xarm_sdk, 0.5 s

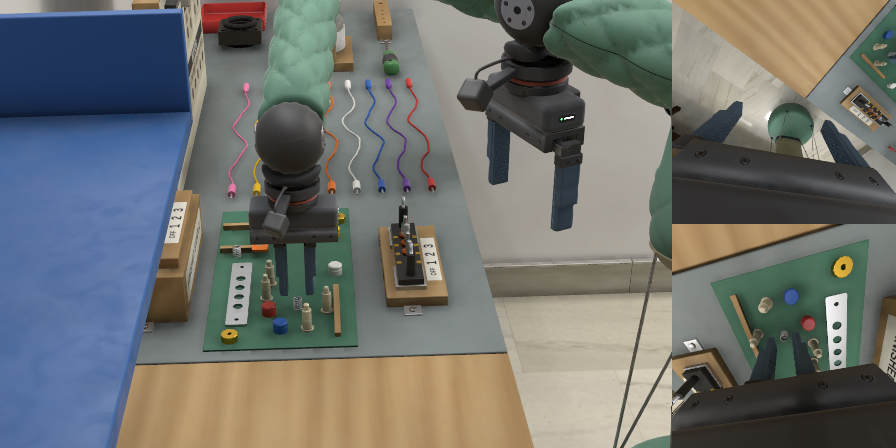R 782 -70 37, 0 0 -100, 92 -39 0, 22. L 630 226 265, 0 0 -100, 0 -100 0, 110. Camera 1232 1108 790, -35 -81 -47, -91 41 -2
right.set_servo_cartesian([781.8, -69.6, 37.4, 179.9, 0.1, 67.1])
right.set_gripper_position(173)
left.set_servo_cartesian([630.4, 225.6, 265.4, -179.9, 0.1, 0.1])
left.set_gripper_position(850)

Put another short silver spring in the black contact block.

right.set_servo_cartesian([782.1, -70.4, 24.4, 179.9, 0.2, 67.0])
left.set_servo_cartesian([630.2, 225.5, 265.5, -180.0, 0.2, 0.1])
